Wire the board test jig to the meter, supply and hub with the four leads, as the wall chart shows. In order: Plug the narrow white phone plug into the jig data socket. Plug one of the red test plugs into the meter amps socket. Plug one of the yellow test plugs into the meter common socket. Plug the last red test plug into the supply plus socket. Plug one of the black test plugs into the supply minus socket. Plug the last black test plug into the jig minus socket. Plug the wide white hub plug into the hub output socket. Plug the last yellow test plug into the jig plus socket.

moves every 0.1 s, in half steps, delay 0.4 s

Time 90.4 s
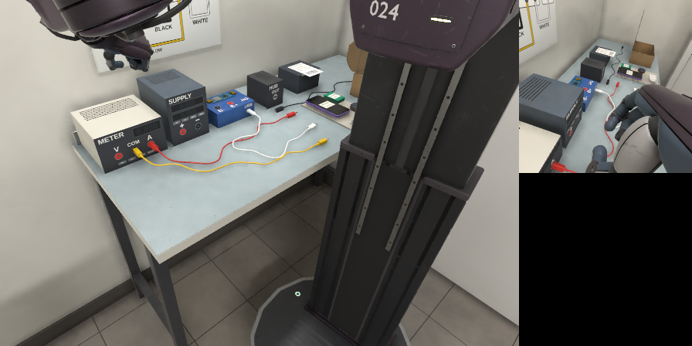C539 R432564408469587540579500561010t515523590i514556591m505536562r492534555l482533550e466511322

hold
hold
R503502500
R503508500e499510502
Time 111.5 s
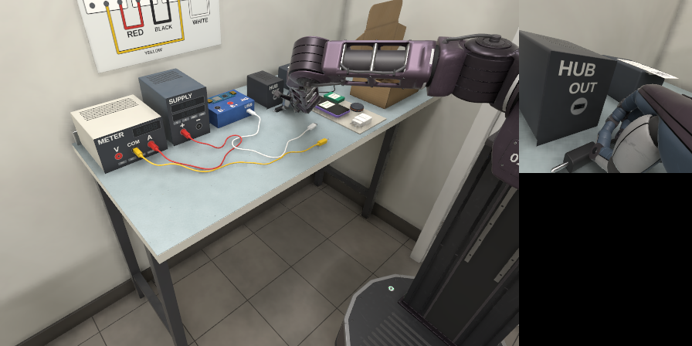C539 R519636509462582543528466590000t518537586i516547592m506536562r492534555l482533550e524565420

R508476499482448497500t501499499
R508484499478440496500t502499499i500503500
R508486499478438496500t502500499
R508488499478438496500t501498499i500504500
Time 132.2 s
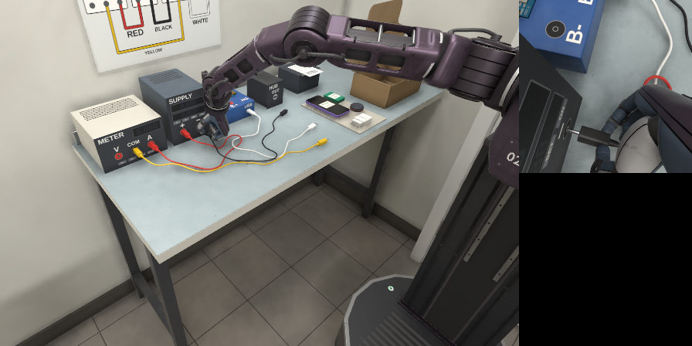C539 R457631453431572505569563536003t512526591i515547592m505538553r491536547l482535543e520549411

R486494515505504504500t503516492i503486490e495532496
R486494515505504504500t504518491i502483488
R484494518505504504500t505519489i503481485
R483494519505504504500t507522487i504479484m500500499r500500499
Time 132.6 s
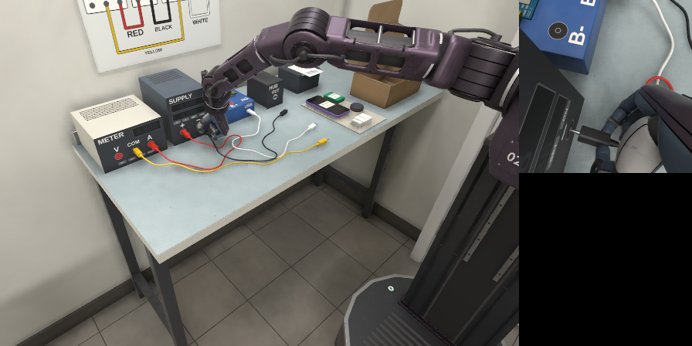C539 R457631453431572505569563536003t512526591i516547592m505538553r491536547l482535543e520550411

Rt508524485i505477481
R489496512t510525483i506475478
R491496508
Ri507474478
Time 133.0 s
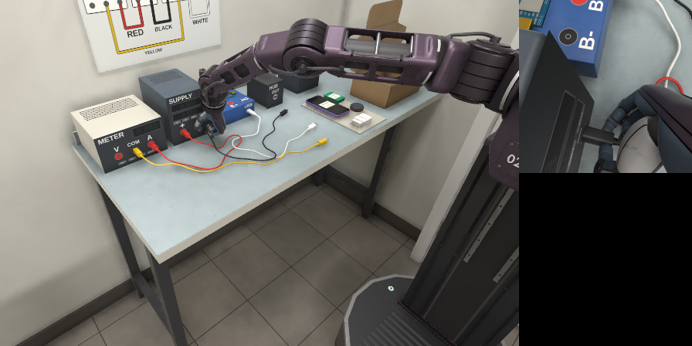C539 R455630456430571509569563536002t510528589i516548592m505538554r491536548l482535543e520555411

hold
R496498505t510520487i506476482
R502498497t510516491i505479486e495494484
R505498494t509514492i504481488
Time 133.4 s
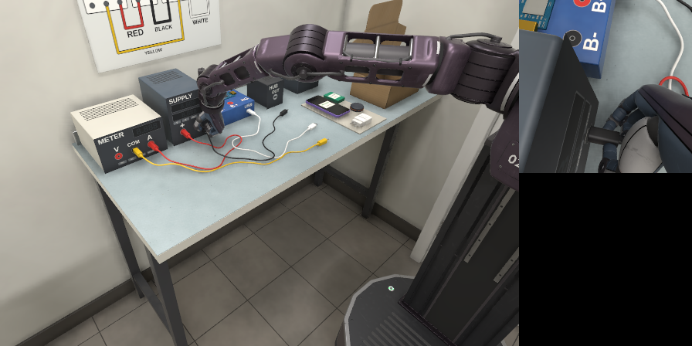C539 R454630457430570511569563535000t507531588i515549592m505538553r492536547l482535543e520557411

R505498494t508506497i502492494m500499504r500498503l501499502
R505496494t506495501i500504499m500499507r500498507l501499505
Rt505492502i499509500m500500507r500499505l500499504
Rt504491502i498510500m500500505r500499504
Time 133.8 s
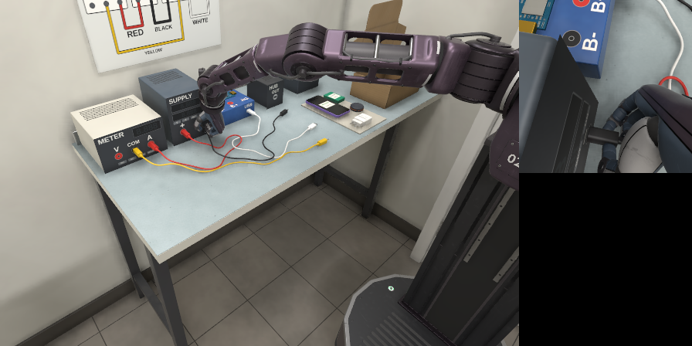C539 R454630457429570511569564535000t508531589i515549592m505538553r492536547l482535543e520556410

Rt501494501m500500504r500500503l500500501
Rt500498500i499502500m500500503r500500504l500500501
R501500498i500499500m500500503r500500504l500500501
Rr500500504l500500501
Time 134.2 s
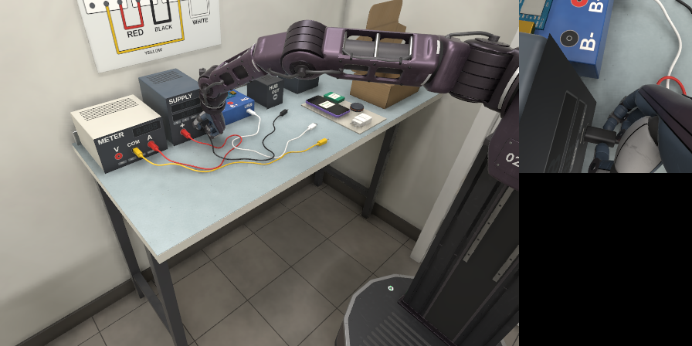C539 R454630456429570511568564536008t514525590i515554591m505537559r492534552l482533547e519555408

Rl501499502
Rt500501500i500499500r500500501
R514484495t500502499i500498499m500501500r500500498e496482482
R537454491t501505498i501495498m500501498l500501499
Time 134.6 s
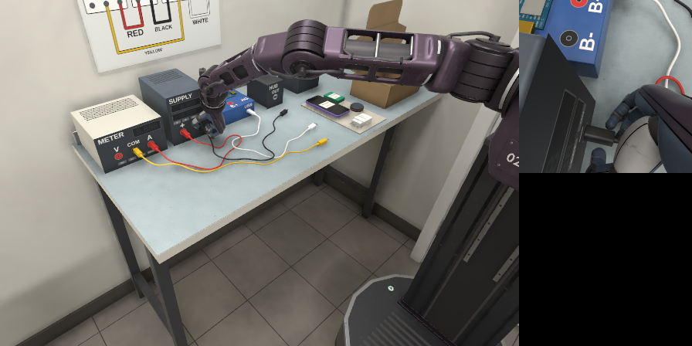C539 R454630456429570511568564536014t514521591i514558592m505536562r492534557l482533548e519554408

R546414485t500508497i501493497m500500497r500500497l500500498
R542384481t500508498i501493498m500500497r500500497
R528370483t500498501i500503502m500500501r499500500l500500501
R520362483t500495502r500500501
R517362481i499505502
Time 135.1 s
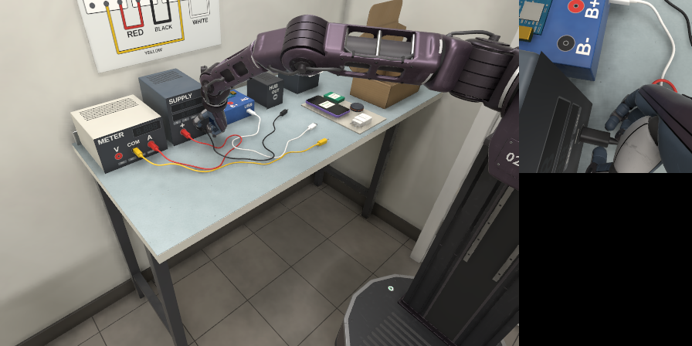C539 R457627455429570511568564536011t514523590i515556591m505537562r492534556l482533550e519549405

R517360481m500500501
R519362479
R517360481
R515394484
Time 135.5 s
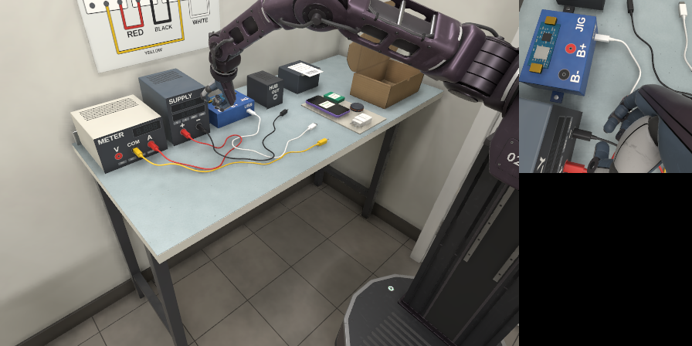C539 R463603452429570511568564536007t515526590i515554591m505537561r491534555l482533549e524527398

R509444492
hold
hold
hold
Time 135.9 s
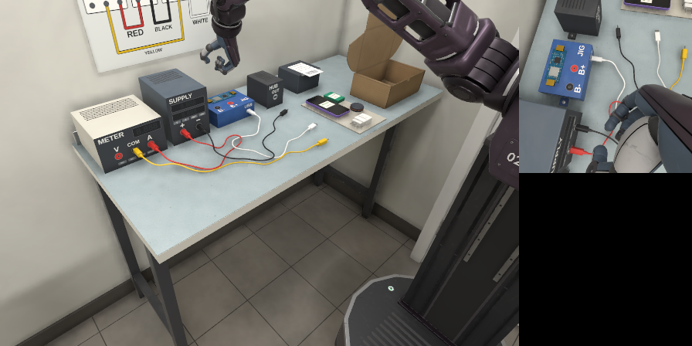C539 R466576448429570511568564536010t514523590i514556591m505537562r492534555l482533550e532512392

hold
hold
B504499496
B512498487
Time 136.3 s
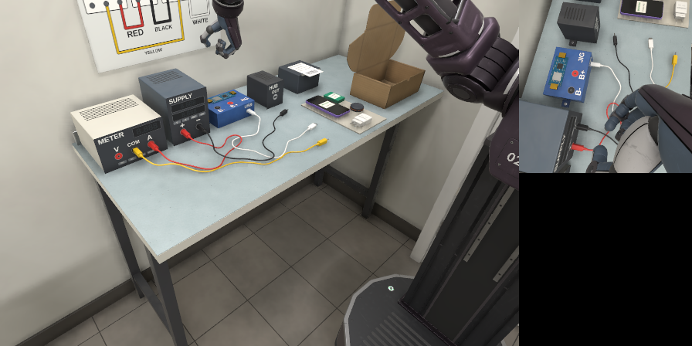C539 R467569447429570511568564536010t514523590i514556591m505537562r492534555l482533550e534509391

B524496473
B536493460
B546491448
B554489439
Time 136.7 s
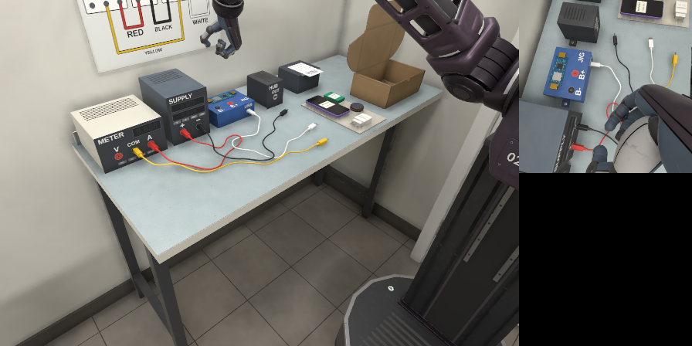C539 R467569448429570511568564536010t514523590i514556591m505537562r492534555l482533550e533509392

B560487432
B563486428
B564486427
B563486428
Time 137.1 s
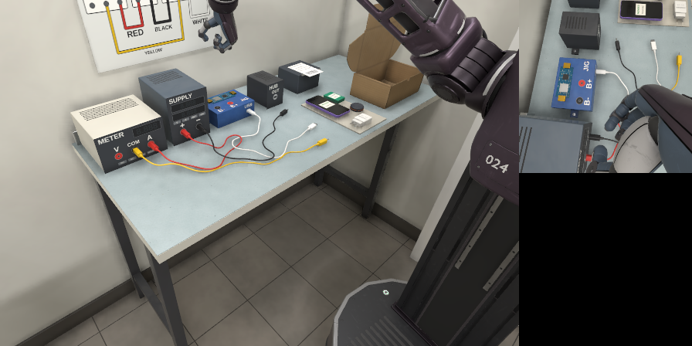C539 R464569459431570519572564528010t514523590i514556591m505537562r492534555l482533550e524509396

R501498498 B558487434
B553488439
B545491449
B535493461
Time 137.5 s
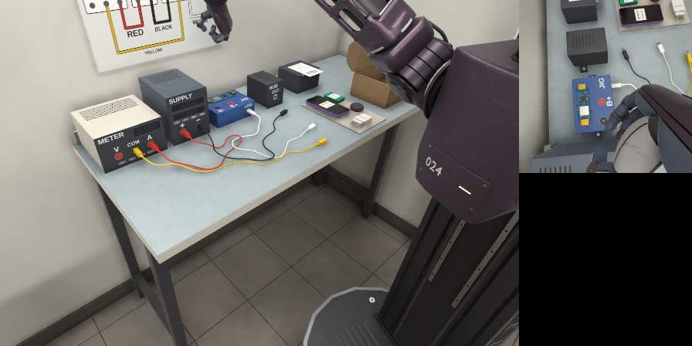C539 R461569481436570533576564513010t514523590i514556591m505537562r492534555l482533550e507509408

B523496474
B510498488
hold
hold
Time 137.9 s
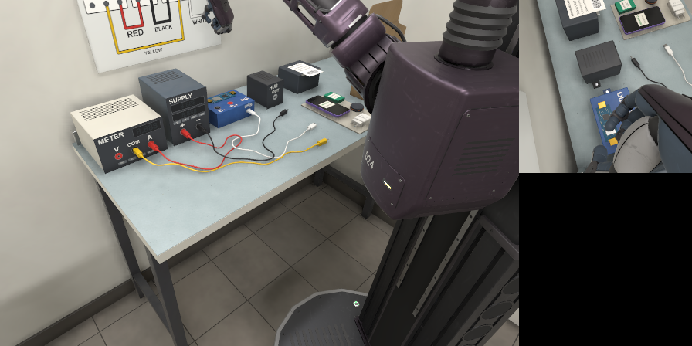C539 R462569501443570543577563499010t514523590i514556591m505537562r492534555l482533550e494509420

hold
hold
hold
hold
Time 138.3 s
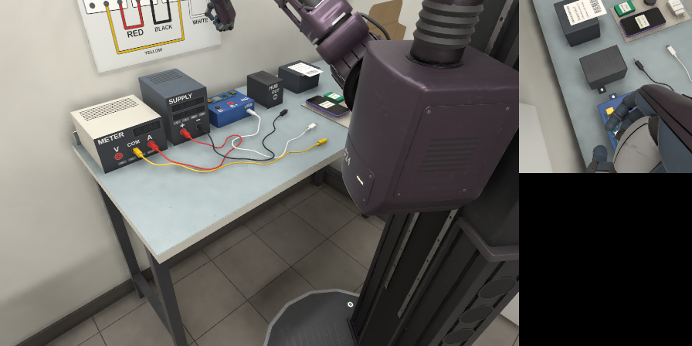C539 R463569507445570546577564495010t514523590i514556591m505537562r492534555l482533550e491509424

hold
R532528471494508488500
R561560446490516477500
R582580432486522469500
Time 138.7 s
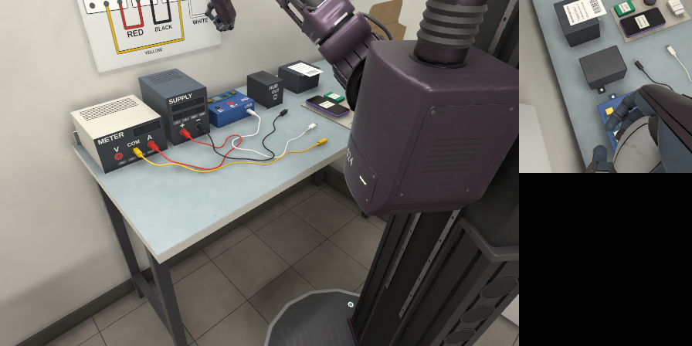C539 R463569506445570546577564495010t514523590i514556591m505537562r492534555l482533550e491509424

R586582437486524469500
R587586448487524468500
R585592457488524466500
R584598468491526466500
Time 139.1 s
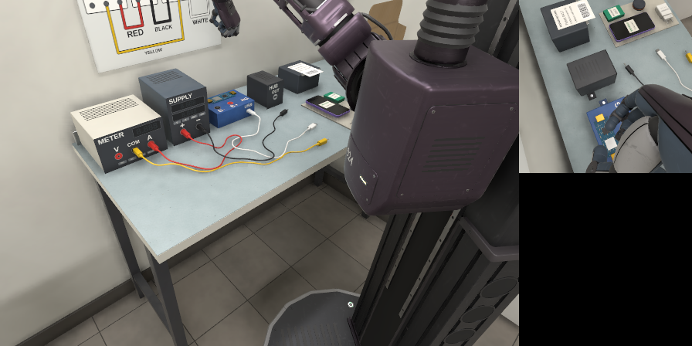C539 R469575502453575546581558489010t514523590i514556591m505537562r492534555l482533550e489510421

R581604479492528464500
R577608491494528465500
R573610500497528465500
R572610507497528465500
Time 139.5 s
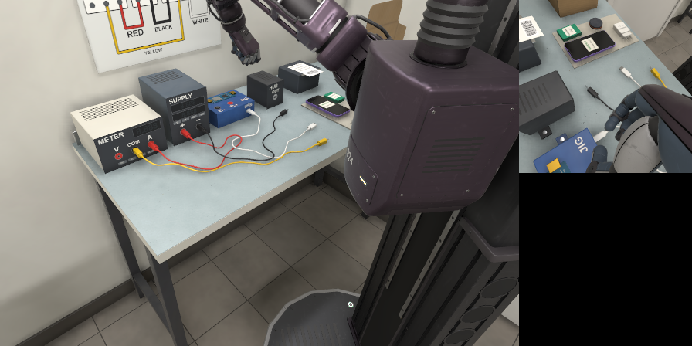C539 R486592491478586545588538472010t514523590i514556591m505537562r492534555l482533550e482517417

R569604512498526466500
R546568509500518477500
R520528503
hold
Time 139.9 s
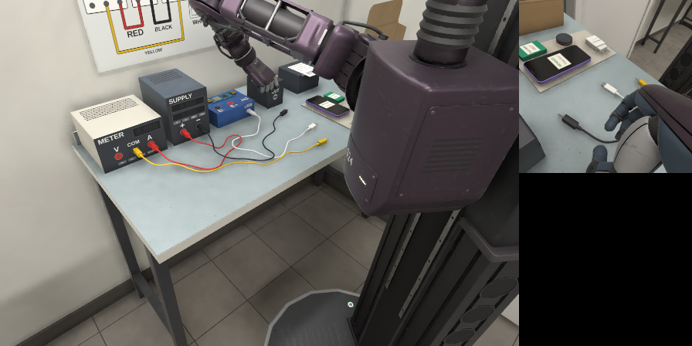C539 R502613489507590543587515454010t514523590i514556591m505537562r492534555l482533550e475537422

hold
hold
R510514510
R521530519
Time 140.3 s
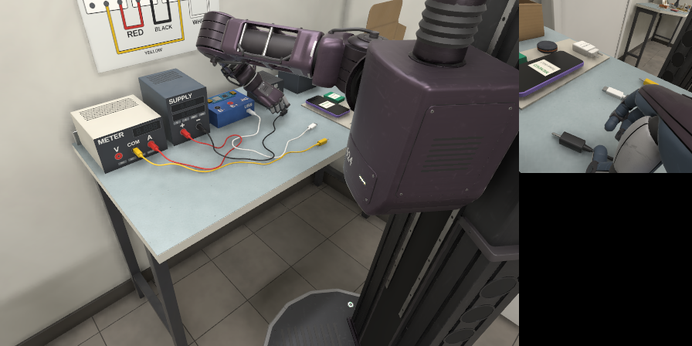C539 R513628491528587540582500443010t514523590i514556591m505537562r492534555l482533550e476556429

R526538522
R523536520
R515532514
R508526506t500505500i500495500
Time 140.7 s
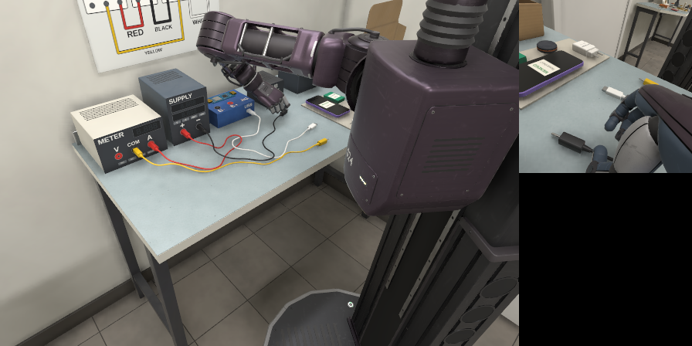C539 R513629491528587540582500443010t514523590i514556591m505537562r492534555l482533550e476556430

R504516501
Ri501495500
Ri501495500
Rt499500500
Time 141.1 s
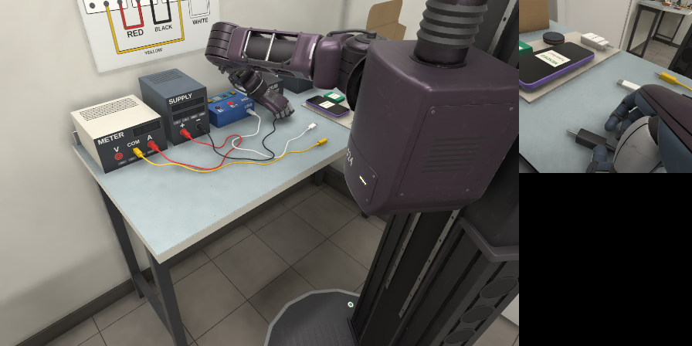C539 R517636496528587540582500443010t514523590i514556591m505537562r492534555l482533550e479562435

Rt500499499i500498499
Rt500504498i500494497m500500499r500500498l500500499
Rt501509496i502490495m500500497l500500498
R500498500t501511496i502490495r500500497l501500498
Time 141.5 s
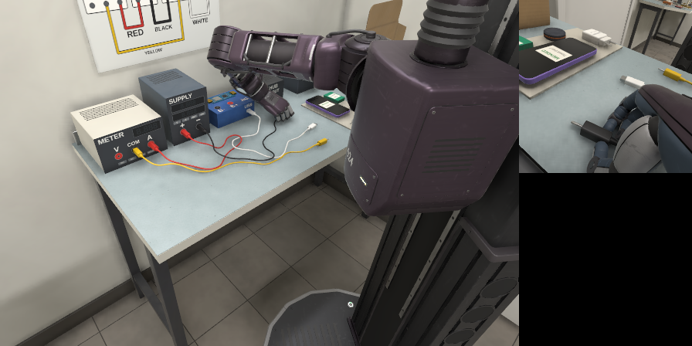C539 R517638496527587540582500443004t515527590i515551592m506537562r492534555l482533550e480564435

R501484498498500499500m500500497l501500498
R501466498i501490495m500500497r500500498l501500498
R500456497t501507498i501493497r500500498l500500498
R500456497t501504499i501495498m500500497r500500498l500500498
